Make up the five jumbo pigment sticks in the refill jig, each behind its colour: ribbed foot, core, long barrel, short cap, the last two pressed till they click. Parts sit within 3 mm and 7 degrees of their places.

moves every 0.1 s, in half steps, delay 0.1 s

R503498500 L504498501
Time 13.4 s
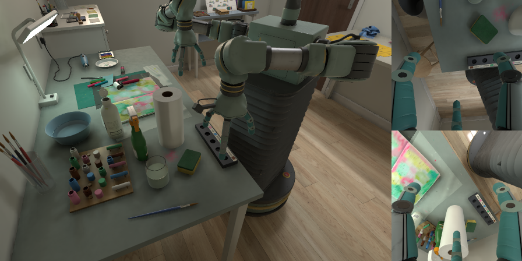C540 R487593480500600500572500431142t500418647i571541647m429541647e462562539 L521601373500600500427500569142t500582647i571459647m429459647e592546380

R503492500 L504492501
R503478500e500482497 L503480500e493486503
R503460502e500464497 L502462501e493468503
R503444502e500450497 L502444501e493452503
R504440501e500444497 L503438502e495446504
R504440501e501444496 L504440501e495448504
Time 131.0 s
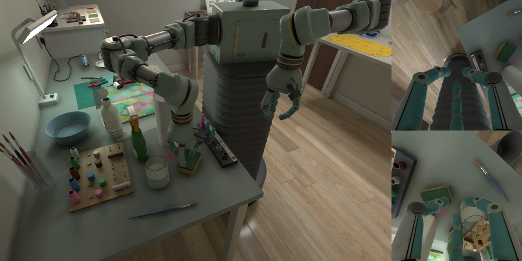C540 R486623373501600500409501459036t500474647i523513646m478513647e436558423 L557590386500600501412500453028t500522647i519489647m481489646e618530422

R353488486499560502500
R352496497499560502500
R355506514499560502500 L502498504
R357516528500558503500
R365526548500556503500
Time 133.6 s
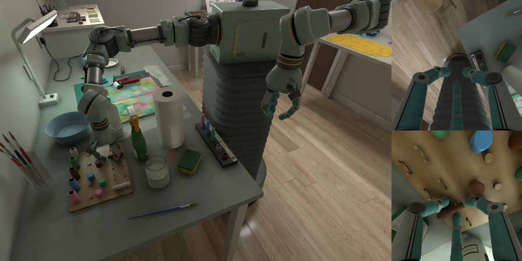C540 R415651399500600500421500561035t500475647i522513646m478512647e412563464 L557590386500600501412500453028t500522647i519489647m481489646e618530422

Rt500505500i496498500m505497500
Rt500505500i496498500
Rt500505500i496497500m505497500
Rt500505500i496497500m505497500
Rt500505500i496497500m505497500
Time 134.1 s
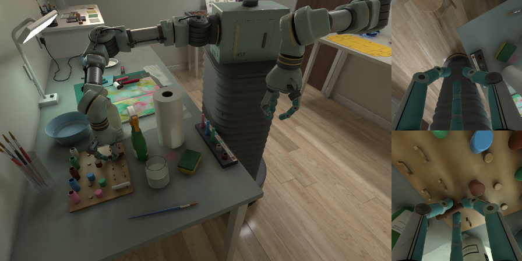C540 R415651398500600500421500561019t500484647i516509647m485509647e412563464 L557590386500600501412500453028t500522647i519489647m481489646e618530422

Rt500501499i498499499m502499499
Rt500506497i492496496m508495495
Rt500511494i487492492m514492491
Rt500513493i484491490m517490489
Ri485491491m516491490
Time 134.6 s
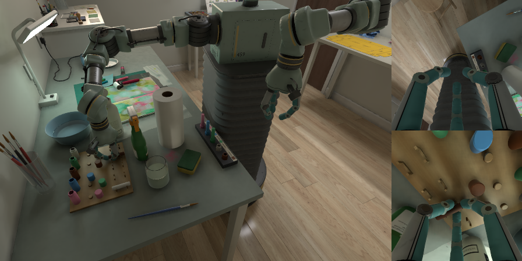C540 R415651398500600500421500561014t500486647i514508646m487508646e412563464 L557590386500600501412500453028t500522647i519489647m481489646e618530422

Ri487493493m515490491
hold
hold
R503478495
R507460483
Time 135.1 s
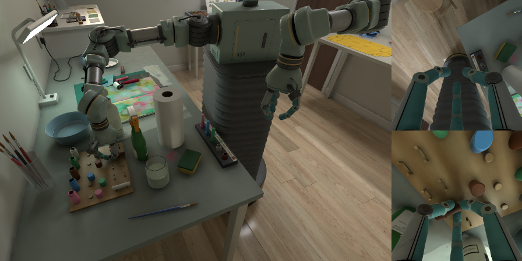C540 R415651398500600500421500561012t500487646i512507645m488508646e412563464 L557590386500600501412500453028t500522647i519489647m481489646e618530422

R519446457501502496500
R533442433504504491500
R551436411503506485500i488493494m514489491
R567430403503506482500e540496403 Le494504498
R582428409505508479500
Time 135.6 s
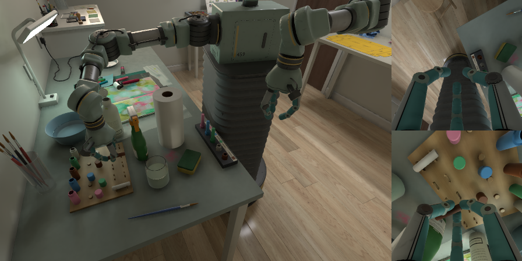C540 R422638385507600501423504563012t500487646i512507645m488508646e415563455 L557590386500600501412500453028t500522647i519489647m481489646e618530422

R596426421505508479500 L499498504499500502500
R612434443506510477500 L489502509498500503500
R626442462506510475500 L474512516497502510500
R634454485507510473500 L455530522494506525500
R639464506507508473500t500512494m514488491 L439548523490508545500
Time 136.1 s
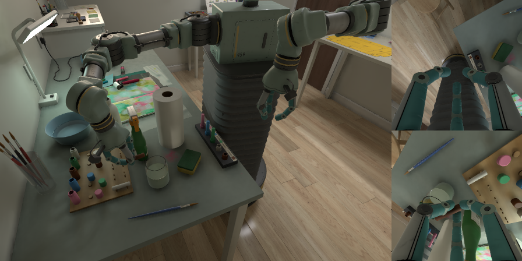C540 R448624369525597505429515569012t500487646i512507645m488508646e424561437 L554592387496600500411496454028t500522647i519489647m481489646e618532422

R641478527507508476500 L425562522485512566500
R640490541507508476500 L417568524482514580500
R635502552506508477500 L412572523479514588500
R626512561506508477500 L412572523477512587500
R612520563506506482500e498520506 L415568515477508577500
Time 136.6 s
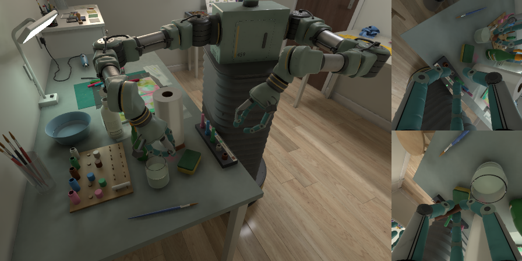C540 R480621377543590508438523575012t500487646i512507645m487507646e425563436 L533607391443582490425443467028t500522647i519489647m481489646e632562420

R595524560506506485500e500518503 L421562507480506562500
R574526548e502512497 L433550501486504540500
R555528537502502494500e503514495 L445540498494502523500
R532516520e503510495 L467520498
Re503504495
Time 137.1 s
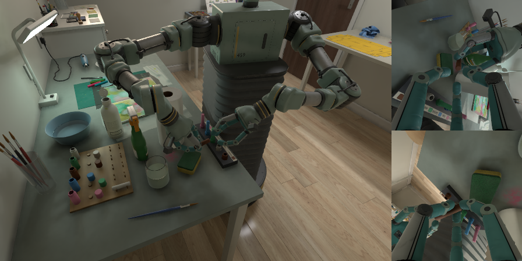C540 R499627388551585510442526577012t500487646i512507645m487507646e425567437 L516619392417554485450416477028t500522647i519489647m481489646e630596427

Ri489494494m514487491 L500500503
hold
hold
L491506499500502503500
L483514496504504505500
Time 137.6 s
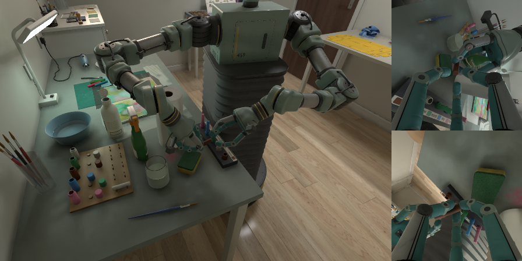C540 R500627388552585510442526577012t500487646i512507645m487507646e425568437 L515619392417553485451416477028t500522647i519489647m481489646e629597427

L478516496
L481512496
L487506501
hold
Rt499513493i490493494m514487489
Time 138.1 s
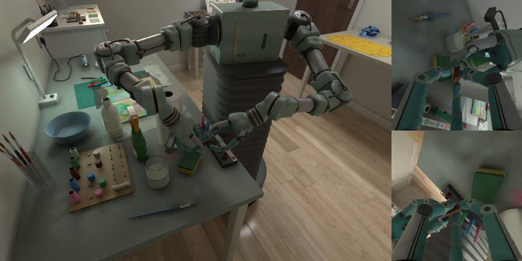C540 R500627388552585510442526577012t500487646i512507645m487507646e425568437 L511622390415551487452415477028t500522647i519489647m481489646e625600427

Lt500495500i496502500m503502500
Lt500494500m504502500
Lt500494500i496503500m504502500
L500496503t500494500i496503500m504502500
Rt499513494i491494495m514488491 Lt500494500i496503500m504502500
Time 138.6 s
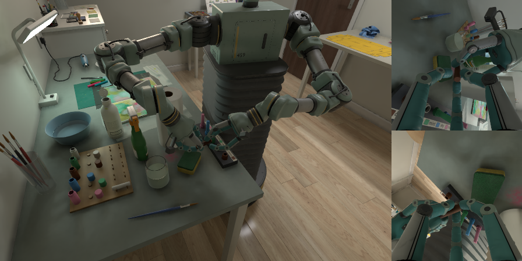C540 R500627388552585510442526577012t500486646i512507645m487507646e425568437 L511622390415551487452415477018t500516647i515491647m484491646e625600427

Lt500499499i495502500m504502500
Rt499513493m514488490 Lt500501499i495502500m504502500
Li499500499m504502500
Lt500495498i496502497m503502498
Lt500490496i490506494m509505494
